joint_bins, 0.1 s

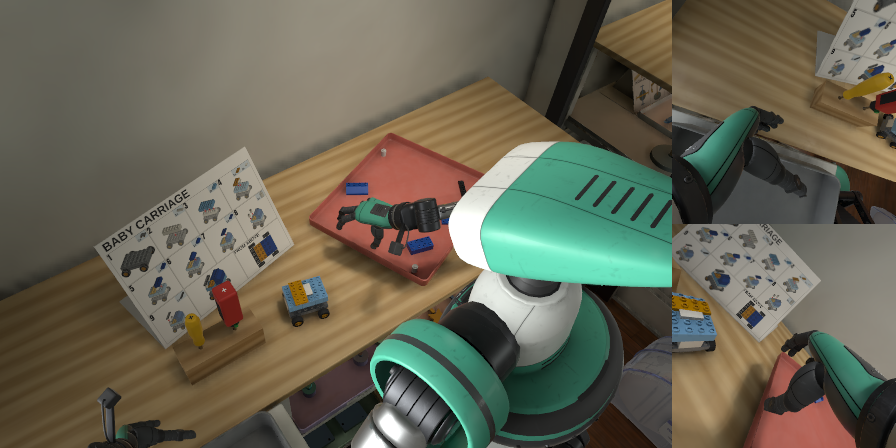R joints 32 55 -59 122 6 -52 59, 472 -126 122, 31 6 -95, 91 27 31, 80, tips 15 -1 124, 23 94 125, 6 94 125, -10 40 66, -21 39 60. L joints 3 46 29 82 71 -98 23, 382 479 151, -20 -74 -64, -77 -29 57, 96, tips 15 12 123, 21 -106 124, 4 -106 125, -13 -107 122, -28 -104 102. Torso joints 321. Base. Camera -112 535 1225, 45 -45 -77, -71 -70 0

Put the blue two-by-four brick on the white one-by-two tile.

136 147 119 128 149 151 102 212 128 128 128 128 128 128 128 128 128 128 128 128 128 128 128 128 128 128 128 128 128 128 255 128 128 128 128 128 128 128 128 128 128 128 128 128 128 128 128 128 128 128
